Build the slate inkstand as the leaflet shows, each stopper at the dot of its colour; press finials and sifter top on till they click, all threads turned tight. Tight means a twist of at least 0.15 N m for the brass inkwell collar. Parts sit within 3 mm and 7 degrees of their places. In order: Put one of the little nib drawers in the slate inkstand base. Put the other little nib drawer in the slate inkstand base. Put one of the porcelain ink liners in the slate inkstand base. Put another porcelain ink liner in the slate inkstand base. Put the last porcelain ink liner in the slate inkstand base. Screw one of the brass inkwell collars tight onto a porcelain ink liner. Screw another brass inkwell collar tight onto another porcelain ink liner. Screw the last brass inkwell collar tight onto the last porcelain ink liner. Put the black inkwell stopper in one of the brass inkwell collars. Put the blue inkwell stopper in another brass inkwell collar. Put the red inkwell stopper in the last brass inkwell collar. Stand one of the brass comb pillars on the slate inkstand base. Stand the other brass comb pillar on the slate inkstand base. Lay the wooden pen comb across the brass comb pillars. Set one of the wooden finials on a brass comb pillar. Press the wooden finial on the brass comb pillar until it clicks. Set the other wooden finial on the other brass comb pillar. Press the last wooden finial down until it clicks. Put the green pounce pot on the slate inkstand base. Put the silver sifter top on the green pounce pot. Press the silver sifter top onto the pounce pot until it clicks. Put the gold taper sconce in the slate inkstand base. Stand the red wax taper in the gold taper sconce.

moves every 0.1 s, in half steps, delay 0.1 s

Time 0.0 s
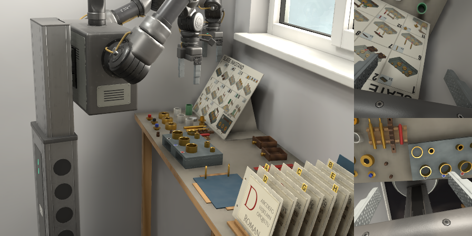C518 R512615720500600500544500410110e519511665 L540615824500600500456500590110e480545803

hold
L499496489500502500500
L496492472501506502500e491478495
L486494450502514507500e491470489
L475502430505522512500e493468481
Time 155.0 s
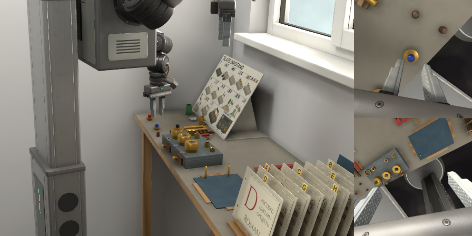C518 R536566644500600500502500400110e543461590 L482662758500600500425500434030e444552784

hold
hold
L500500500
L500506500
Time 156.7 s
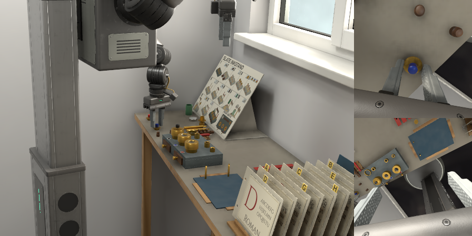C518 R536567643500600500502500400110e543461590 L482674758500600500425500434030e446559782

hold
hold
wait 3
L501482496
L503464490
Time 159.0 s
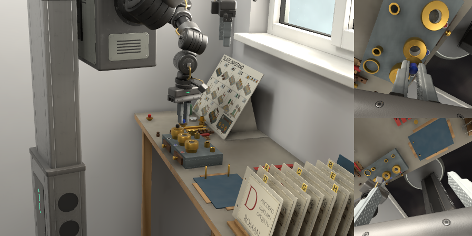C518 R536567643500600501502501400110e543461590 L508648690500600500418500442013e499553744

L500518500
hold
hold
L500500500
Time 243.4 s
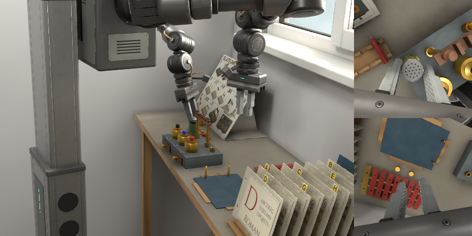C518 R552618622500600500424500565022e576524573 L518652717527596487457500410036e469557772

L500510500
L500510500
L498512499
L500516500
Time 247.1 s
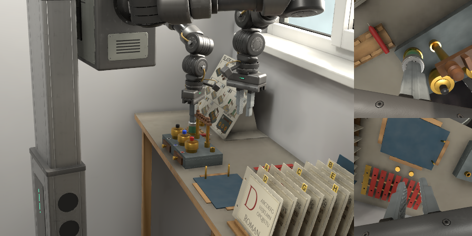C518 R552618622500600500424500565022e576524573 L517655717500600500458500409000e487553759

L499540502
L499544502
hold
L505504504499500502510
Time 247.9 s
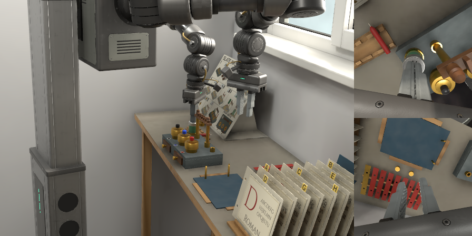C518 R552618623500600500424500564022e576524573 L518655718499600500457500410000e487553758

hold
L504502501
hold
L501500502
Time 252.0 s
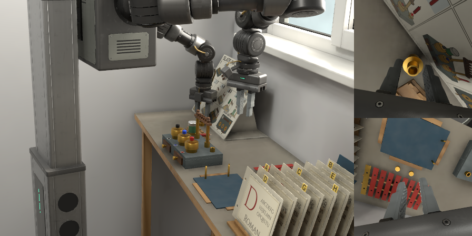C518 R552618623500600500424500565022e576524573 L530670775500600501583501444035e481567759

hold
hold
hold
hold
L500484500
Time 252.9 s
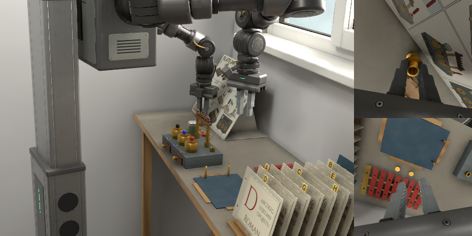C518 R552618623500600500424500565022e576524573 L530664775500600501584501445018e479563762

L502432423e491454522
L503432407500496500500
L502434401498488501500
L505436399498478501500e516470494
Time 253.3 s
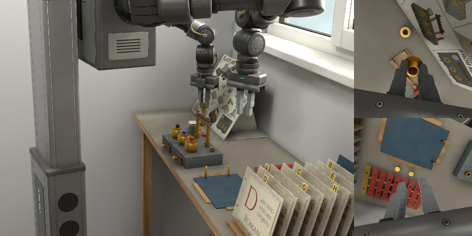C518 R552618623500600500424500565022e576524573 L530651761501600502584500446018e477554768

L504438401499472502500e529454486
L502442402500468500500e542438479
L502444402499464502500e544438471
L501446404498460501500e548444466
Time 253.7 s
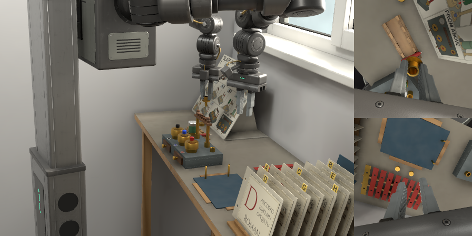C518 R552618623500600500424500565022e576524573 L531638741501600502592500462018e482545766

R500500500 L504448403498460501500e547446460
L503452407500458500500e547448455
L503450407500458500500e545440447
L501454404499458502500e547442441
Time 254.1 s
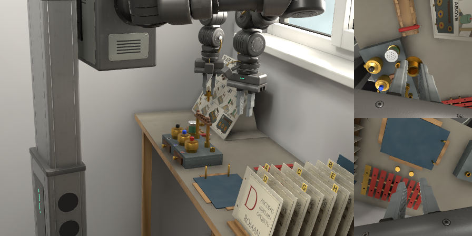C518 R552618623500600500424500565022e576524573 L532627722500600501599500489018e491534758

L501456404499456502500e543450440
L504460401500456500500e542470435
L502466401498458499500e539472430
L503476399498462499500e539474424
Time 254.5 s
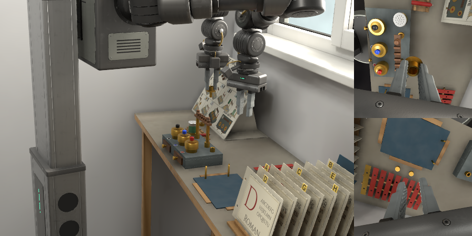C518 R552618622500600500424500565022e576524573 L532618702499600502598500520018e500524745

L502490401500464500500e538488421
L503516407500466500500e536518429
L502542421500470500500e529538436
L502574442498476499500
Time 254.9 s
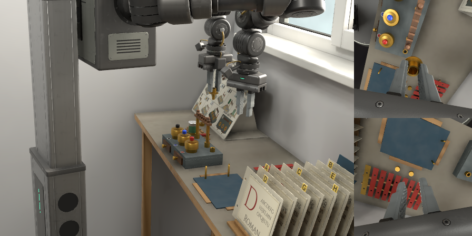C518 R552618622500600500424500565022e576524573 L533617682499600501590500544018e508522730

L500600465498480499500
L501606482498488499500
L498608491
L499592498501500498500
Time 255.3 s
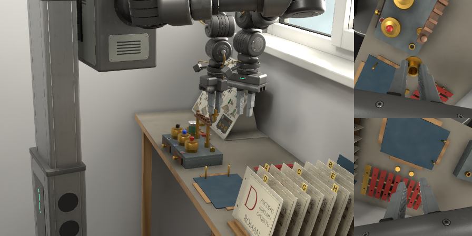C518 R552618622500600500424500565022e576525573 L533635673499600500582501557018e511537721

L500578500
L500558500
L500540500
L500520500
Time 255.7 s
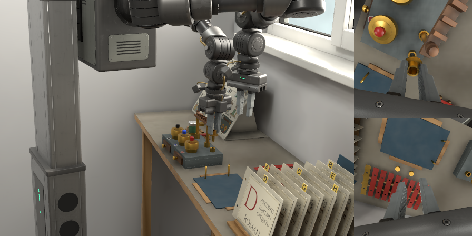C518 R552618622500600500424500565022e576525573 L533652672499600501582500557018e511550718

hold
hold
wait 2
L500502500
L498506499
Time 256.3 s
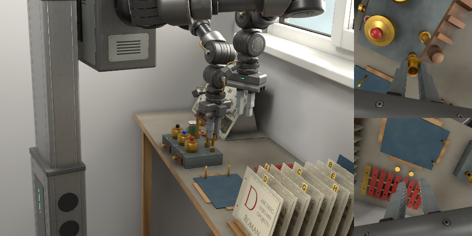C518 R552618622500600500424500565022e576525573 L533654672499600501582500557018e511552718

L498510499
L498510499
L500510500
L500510500
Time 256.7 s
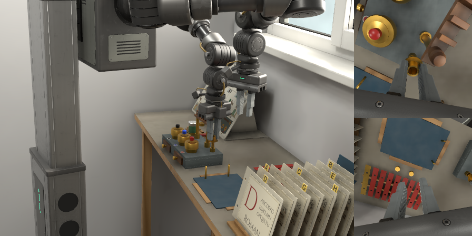C518 R552618623500600500424500565022e576525573 L533656672499600501582500557018e510553717

L498510499
L499514502
L500514500
L500512500
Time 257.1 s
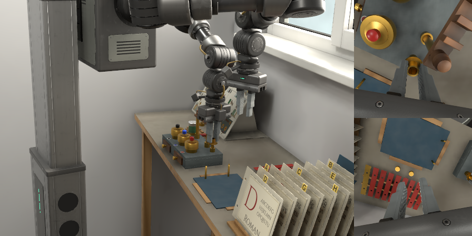C518 R552618622500600500424500565022e576525573 L533658672499600500582500557018e510555717

hold
L500502500
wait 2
L500502500500500500511
hold
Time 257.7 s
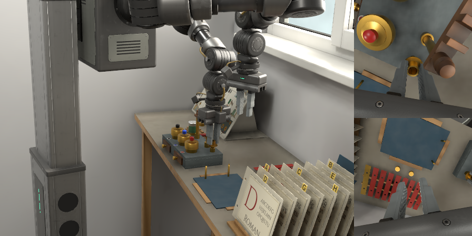C518 R552618623500600500424500565022e576525573 L533660672499600501582500557018e510556716

hold
hold
hold
hold
L498488501
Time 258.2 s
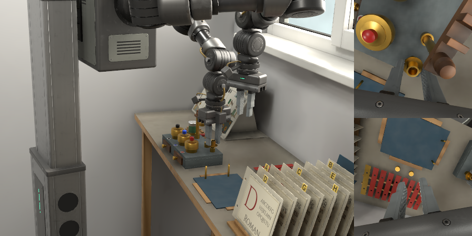C518 R552618623500600500424500565022e576525573 L533660672499600501582500557029e510557716

L499472502500498500500
L499450502499494502500
L499430502497486503500
L497416510494478505492
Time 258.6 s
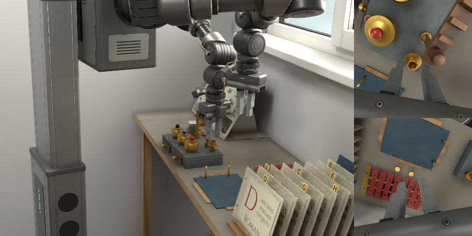C518 R552618623500600500424500565022e576525573 L533653672499600500581501559029e510553718

L497408524492470506500
L494412542491464510500e482444568
L492428562490460512500e473454578
L491452579490456512500e462474587
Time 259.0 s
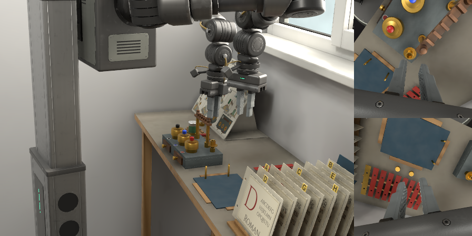C518 R552618622500600500424500565022e576525573 L532635678495600494565508575021e509543728

L488480588490456514500e453496588
L489502593491456516500e452510578
L490520589491456516500e455520566
L488534588493454517500
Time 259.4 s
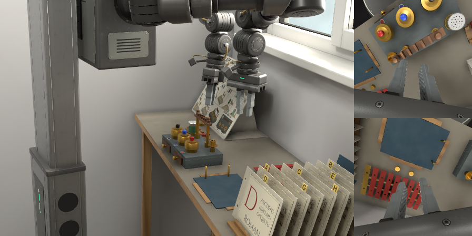C518 R552618623500600500424500565022e576524573 L530631696488598484537519591021e500540746

L490540585493456517500
L490544583495458517500
L490552583497458518500
L491556581497460518500
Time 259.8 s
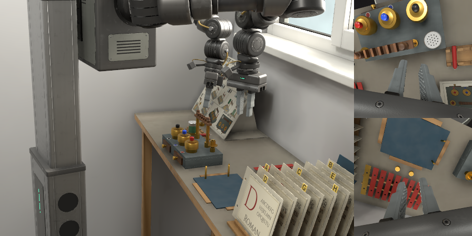C518 R552618623500600500424500565022e576525573 L528640714483595475505526596021e492547756

L493558579497464518500
L494558571498472514500
L493554558499478510500
L496544541500486506500
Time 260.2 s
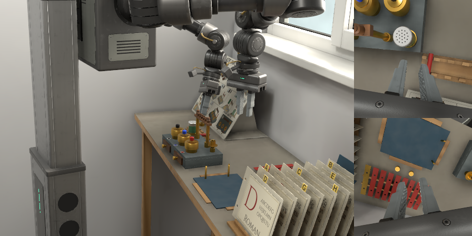C518 R552618623500600500424500565022e576525573 L527652729479592468479528594021e489555756

L497534524501492504500
L499522510
hold
hold
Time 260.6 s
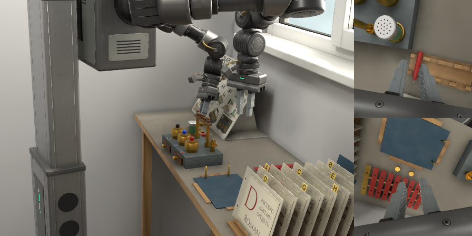C518 R552618623500600500424500565022e576525573 L526658734478592467473527592021e490560753

hold
L500500500
L500506500
L500514500
L499526498
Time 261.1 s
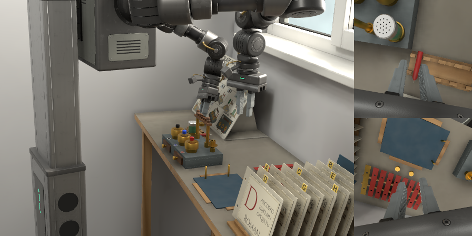C518 R552618623500600500424500565022e576525573 L526659734478592467473527593021e490560753

L499536498
L500544500
L502544501
L500544500
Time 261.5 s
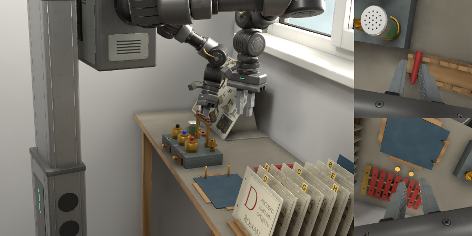C518 R552618623500600500424500565022e576525573 L526667734478592467473527593021e491565748

L500540500
L500530500
L500520500
L500512500
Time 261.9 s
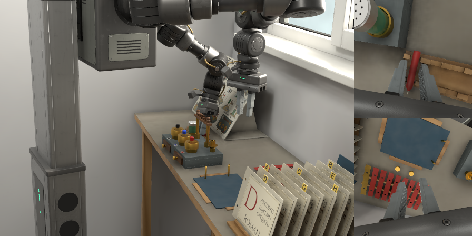C518 R552618623500600500424500565022e576525573 L526674734478592467473527593021e494571741

hold
L500504500500500500488
L500506500
hold
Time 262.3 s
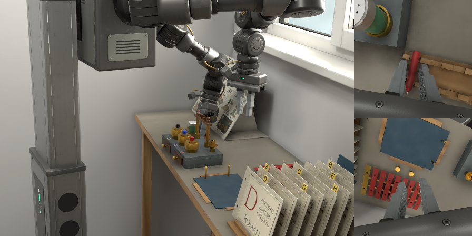C518 R552618622500600500424500565022e576525573 L526674734478592467473527593021e494572740

hold
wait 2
L499504498498500499497
hold
hold
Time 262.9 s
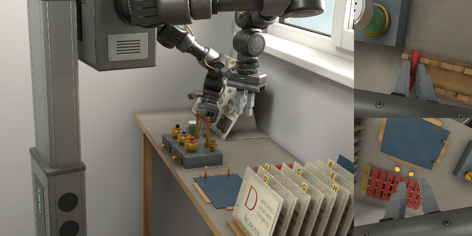C518 R552618623500600500424500564022e576525573 L526675734478592467473526593011e494573739

L499486496
L499466496e491466539
L502440499498504493500e477444570
L501420496495510488500
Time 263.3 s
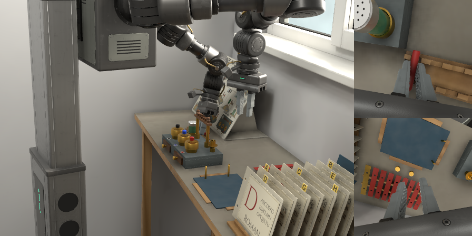C518 R552618622500600500424500565022e576525573 L526672734478592467473527592011e493570743

L503402490495514482500
L504394480495518476500
L507394471494522471500
L507396462494524471500
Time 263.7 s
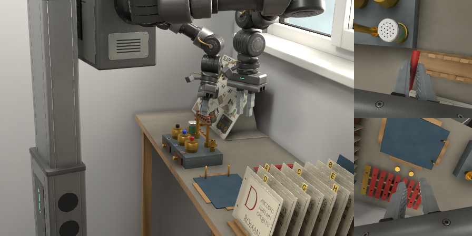C518 R552618623500600500424500565022e576524573 L527654732486593466485532594011e484556760

L508406450495526469500e465448542
L510414438495526467500
L510426424495526467500
R499500502 L510438415498528466500
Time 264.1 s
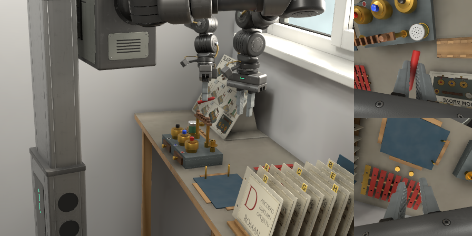C518 R552618623500600500424500565022e576524573 L529634722501594465510535593011e476546770

R497502516503500503500 L511454407500528465500
R495504532510500509508 L513470400500528465500
R492504550517502520500 L512488395502526465500e528514477
R490504564523502528500 L513502393504524466500e534522470
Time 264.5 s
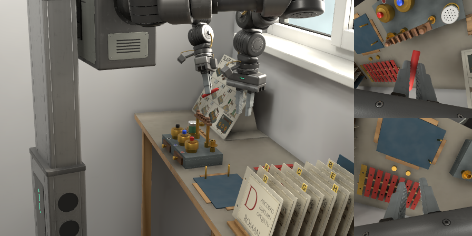C518 R552618626497600503424496564026e576525573 L531624704517591463536529589011e476545770

R488504576532502534500 L512516395504524466500e537536461
R486504583536502540500 L512528397505522468500
R484504583536502540500 L510540403507520471500
R483504578532502534500 L510548411505518474500
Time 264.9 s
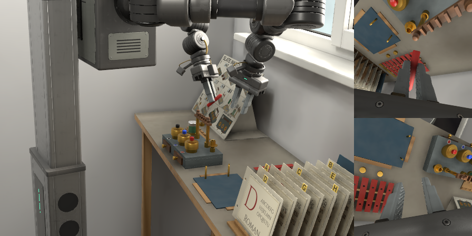C518 R549619640475594522429467562030e576533568 L534626682532587462556515582011e484551762

R481514563524502526500 L506550429504514480500
R481522549517502520500 L505544447503510484500
R482526532 L503534463503506488500
R485522516 L501526475502504492500
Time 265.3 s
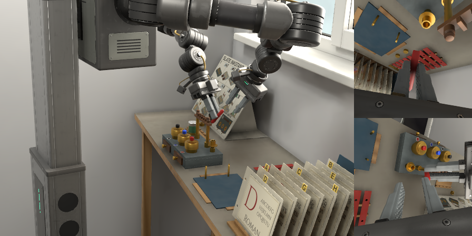C518 R546622654457582538439443555030e576543569 L536636666541582461566503575011e488564753

R490514505 L500514485
R496506501 L499506496
hold
hold
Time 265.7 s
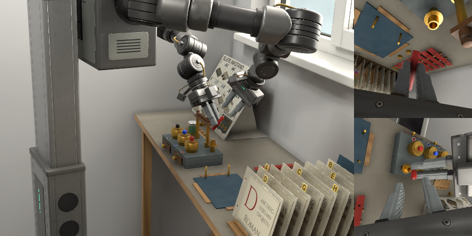C518 R543625656456581539440442554030e575546570 L536639663543581461567500574011e489568750

L500500500
hold
R498504501502500501500
R494510507
R488522513502500501500
R482532520
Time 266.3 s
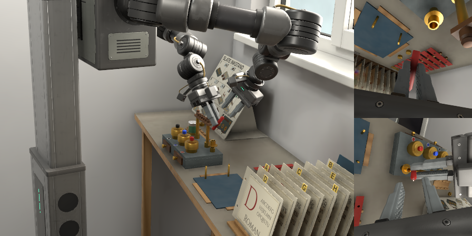C518 R543626656456581540440441554030e575547571 L536639663543581461567500574011e488568750

R480538519e498522522
R480534517
R485526514
R487520509
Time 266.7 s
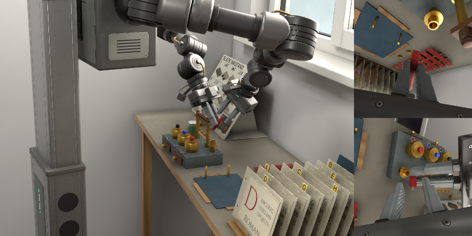C518 R539633660456581540440441554030e575552575 L536639663543581461567500574011e489568750

R494512505
R498504501
hold
R498502501500500500479
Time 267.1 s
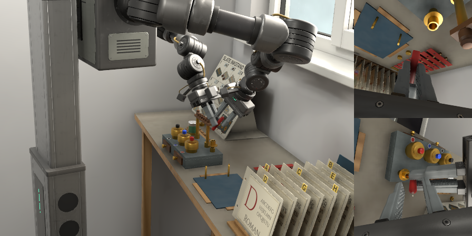C518 R538635661456580540440441553030e574554577 L536640663543582461567500574011e488568750

hold
hold
hold
hold
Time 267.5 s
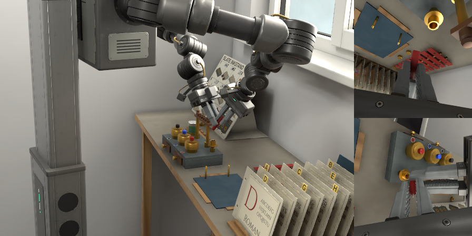C518 R538636661456580540440441553011e574554577 L536639663543581461567500574011e488568750

hold
R499500502500502500497 L500500500500500500513
hold
hold
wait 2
